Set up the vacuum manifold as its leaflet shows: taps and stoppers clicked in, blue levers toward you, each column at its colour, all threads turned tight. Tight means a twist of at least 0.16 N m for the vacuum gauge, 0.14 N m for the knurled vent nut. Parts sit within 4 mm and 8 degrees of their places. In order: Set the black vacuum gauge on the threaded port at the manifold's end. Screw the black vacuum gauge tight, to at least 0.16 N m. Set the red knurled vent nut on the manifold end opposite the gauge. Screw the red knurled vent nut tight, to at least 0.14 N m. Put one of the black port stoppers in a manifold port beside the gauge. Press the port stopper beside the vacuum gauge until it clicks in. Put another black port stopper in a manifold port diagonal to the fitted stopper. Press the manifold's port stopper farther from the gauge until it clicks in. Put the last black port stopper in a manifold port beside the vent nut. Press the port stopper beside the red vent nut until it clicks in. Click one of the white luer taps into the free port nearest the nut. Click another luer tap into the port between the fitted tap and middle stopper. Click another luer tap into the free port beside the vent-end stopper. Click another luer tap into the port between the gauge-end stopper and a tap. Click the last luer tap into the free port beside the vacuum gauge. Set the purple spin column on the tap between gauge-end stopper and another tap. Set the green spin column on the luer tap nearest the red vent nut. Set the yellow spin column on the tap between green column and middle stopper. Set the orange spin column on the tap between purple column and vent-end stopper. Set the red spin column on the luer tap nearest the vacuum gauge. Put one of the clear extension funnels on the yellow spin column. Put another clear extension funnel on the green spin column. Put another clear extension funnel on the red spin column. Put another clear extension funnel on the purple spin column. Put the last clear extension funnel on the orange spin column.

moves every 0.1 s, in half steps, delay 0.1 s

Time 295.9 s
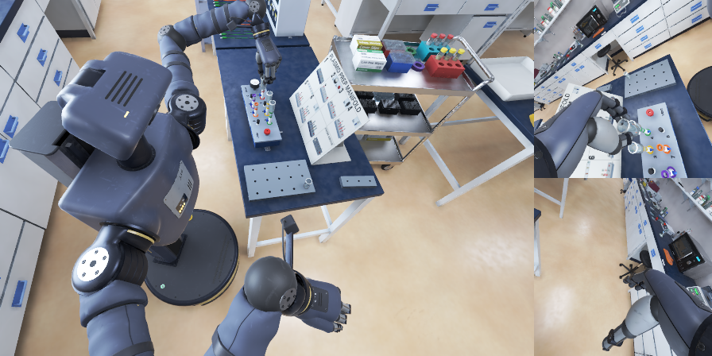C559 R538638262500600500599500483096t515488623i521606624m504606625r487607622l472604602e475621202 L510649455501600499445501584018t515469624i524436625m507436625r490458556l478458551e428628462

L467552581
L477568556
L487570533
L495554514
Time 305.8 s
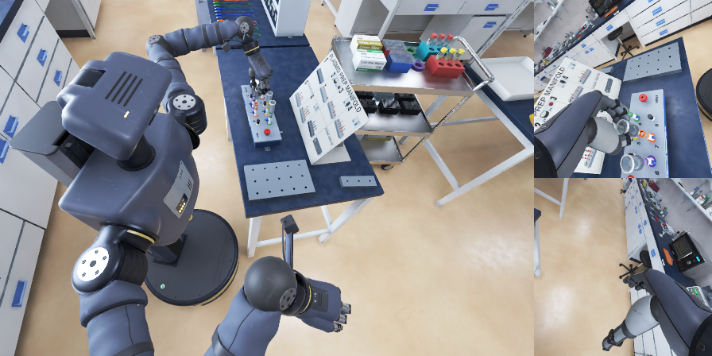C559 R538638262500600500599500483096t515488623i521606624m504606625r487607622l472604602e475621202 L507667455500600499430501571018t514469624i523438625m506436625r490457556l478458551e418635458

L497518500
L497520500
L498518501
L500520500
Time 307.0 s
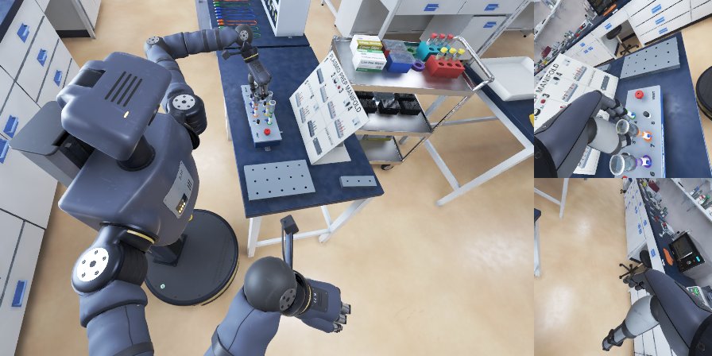C559 R538638261500600500599500483096t515488623i521606624m504606625r487607622l472604602e475621202 L507674455500600500430500571018t514470624i523438625m506436625r490457556l478458551e417636458

L498502501t500502500i500498500m500498500
L498500501t500503500i500496500m500496500
L500490500t500504500i500495500m500496500
L500478497t501507500i500492500m500493500r500502504l500502504e501504502
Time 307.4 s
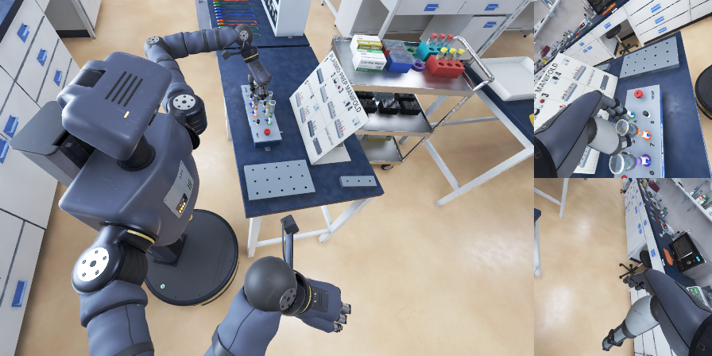C559 R539638262500600500599500483096t515488623i521606624m504606625r487607622l472604602e475621202 L507674455500600500430500572022t514472624i524436625m506434625r490457556l478458551e417636457

L503460488l500501503
L509444475r500502507l501502506
L516440452r500500504l500500503
L523444429r500500504l500500503
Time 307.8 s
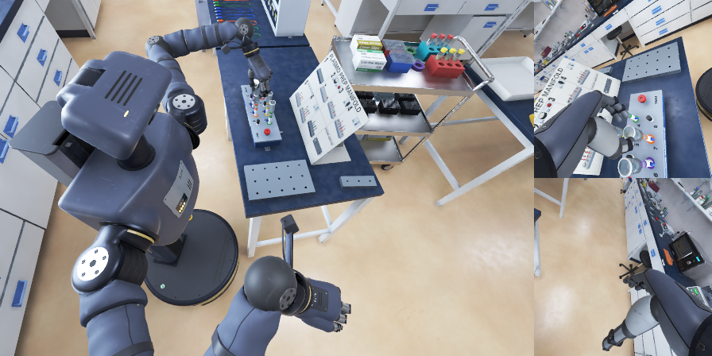C559 R538638262500600500599500483096t515488623i521606624m504606625r487607622l472604602e475621202 L508664452500600500430500571036t515479624i524428625m506427625r490459561l478460556e419634459

L528454415l500500502
L532466410r500500502
L534478406r500500502
L532486407l501500501
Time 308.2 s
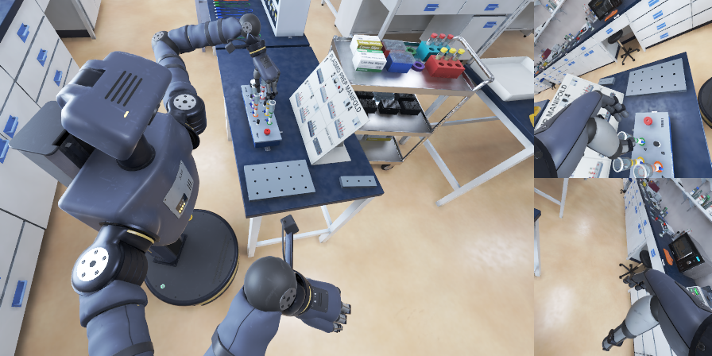C559 R538638261500600500599500483096t515488623i521606624m504606625r487607622l472604602e475621202 L514655433500600501430499571037t515479624i524428625m506427625r490459564l478460558e427631462

L528496415r500501501
L523506432l501501501
L514512456
L507514477
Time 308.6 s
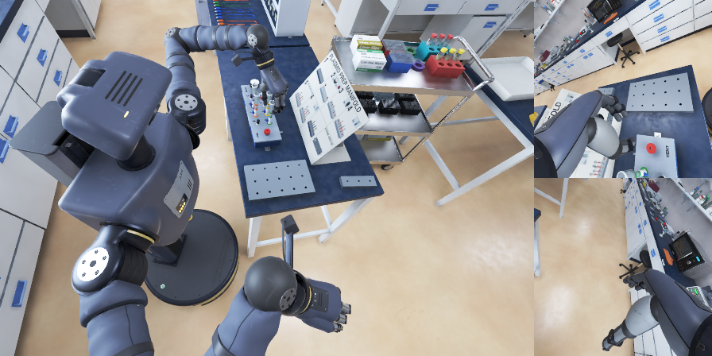C559 R539638261500600500599500483096t515488623i521606624m504606625r487607622l472604602e475621202 L520655418500600501430499571037t515479624i524428625m506427625r490460566l479460559e435630464

L501510492
L499504498
hold
hold
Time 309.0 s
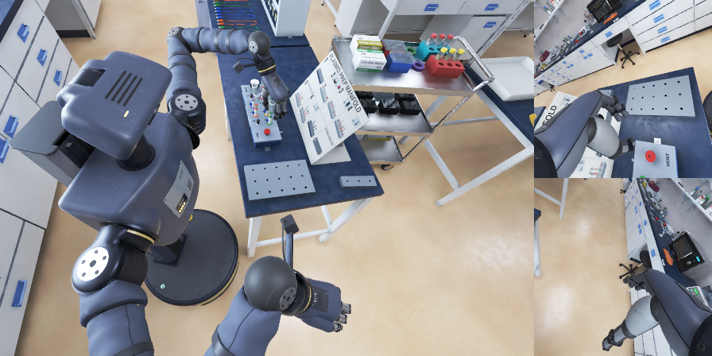C559 R538638262500600500599500483096t515488623i521606624m504606625r487607622l472604602e475621202 L521657415500600500430500571037t515479624i524428625m506427625r490460566l479461559e436630464

hold
hold
hold
hold
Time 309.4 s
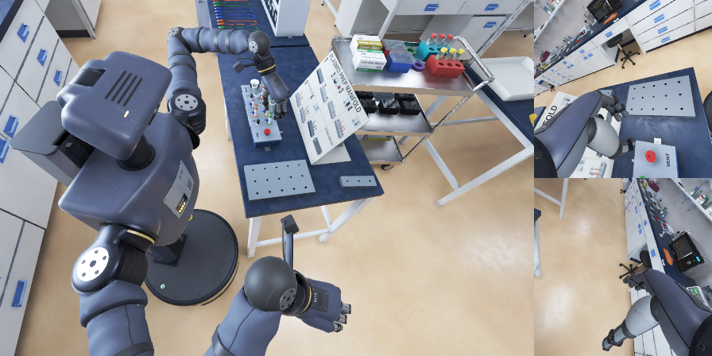C559 R539638262500600500599500483096t515488623i521606624m504606625r487607622l472604602e475621202 L521657415500600500430500571037t515479624i524428625m506427625r490460566l479461559e436630464

hold
hold
hold
hold
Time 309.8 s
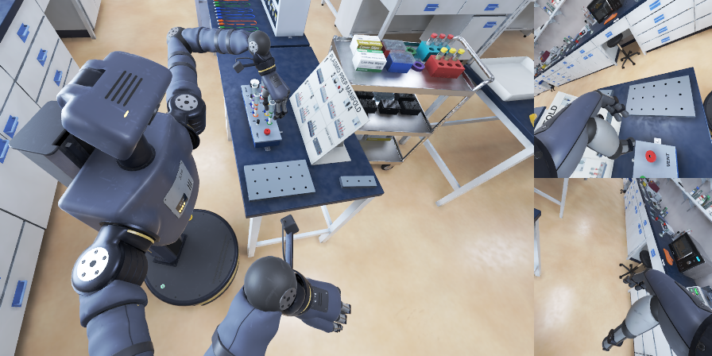C559 R539638262500600500599500483096t515488623i521606624m504606625r487607622l472604602e475621202 L521657415500600500430500571037t515479624i524428625m506427625r490460566l479461559e436630464

done
